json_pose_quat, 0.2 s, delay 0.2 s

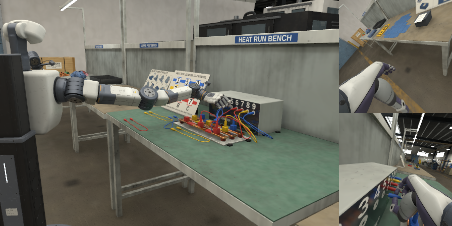R 276 -983 930, -10 -67 -74, -79 -39 47, 0, tips 18 35 106, 19 57 108, 7 44 64, -10 43 57, -22 41 52. L 582 128 1003, 0 0 -100, -100 0 0, 96, tips 15 12 123, 21 -106 124, 4 -106 125, -13 -107 122, -28 -104 102. Base. Camera -1149 -610 1252, 97 -3 -23, -3 -100 0
{"right": {"position": [0.276, -0.983, 0.930], "rotation": [0.343, 0.827, -0.430, 0.117], "gripper": 0.000, "thumb": [0.018, 0.035, 0.106], "index": [0.019, 0.057, 0.108], "middle": [0.007, 0.044, 0.064], "ring": [-0.010, 0.043, 0.057], "little": [-0.022, 0.041, 0.052]}, "left": {"position": [0.582, 0.128, 1.003], "rotation": [0.000, 0.707, -0.707, 0.000], "gripper": 0.096, "thumb": [0.015, 0.012, 0.123], "index": [0.021, -0.106, 0.124], "middle": [0.004, -0.106, 0.125], "ring": [-0.013, -0.107, 0.122], "little": [-0.028, -0.104, 0.102]}, "base": [0.000, 0.000, 0.000]}

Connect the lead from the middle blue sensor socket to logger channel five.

{"right": {"position": [0.278, -0.984, 0.929], "thumb": [0.018, 0.040, 0.104], "index": [0.019, 0.053, 0.106], "middle": [0.007, 0.045, 0.064], "ring": [-0.010, 0.042, 0.058], "little": [-0.022, 0.041, 0.051]}}
